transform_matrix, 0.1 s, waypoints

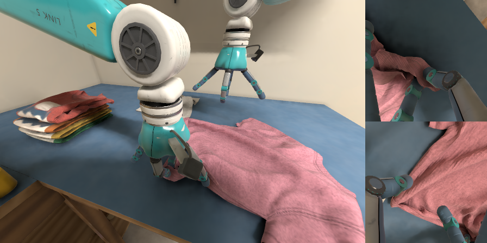R 530 -106 125, 0 0 -100, -93 36 0, 45, tips 0 -29 123, 96 0 108, 0 29 123, -96 0 109. L 327 42 35, 0 0 -100, -96 28 0, 0, tips 0 4 124, 77 0 122, 0 -9 127, -83 0 119. Base. Head 3 32. Camera 167 5 252, 85 4 -53, 5 -100 0
right matrix: -0.364 -0.932 0.003 0.530 -0.932 0.364 0.003 -0.106 -0.004 -0.002 -1.000 0.125; gripper: 0.045; thumb: 0.000 -0.029 0.123; index: 0.096 0.000 0.108; middle: 0.000 0.029 0.123; ring: -0.096 0.000 0.109
left matrix: -0.279 -0.960 -0.004 0.327 -0.960 0.279 0.000 0.042 0.001 0.004 -1.000 0.035; gripper: 0.000; thumb: 0.000 0.004 0.124; index: 0.077 0.000 0.122; middle: 0.000 -0.009 0.127; ring: -0.083 0.000 0.119
base: 0.000 0.000 0.000
head: 0.050 0.551

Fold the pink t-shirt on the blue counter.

right matrix: -0.362 -0.932 0.004 0.528 -0.932 0.362 0.003 -0.112 -0.004 -0.002 -1.000 0.125; gripper: 0.044; index: 0.096 0.000 0.109; middle: 0.000 0.028 0.123
left matrix: -0.259 -0.966 -0.005 0.326 -0.966 0.259 0.000 0.054 0.001 0.005 -1.000 0.035; thumb: 0.000 -0.024 0.100; index: 0.077 0.000 0.121; middle: 0.000 0.033 0.086; ring: -0.084 0.000 0.117
base: 0.001 0.003 -0.051
head: 0.048 0.551
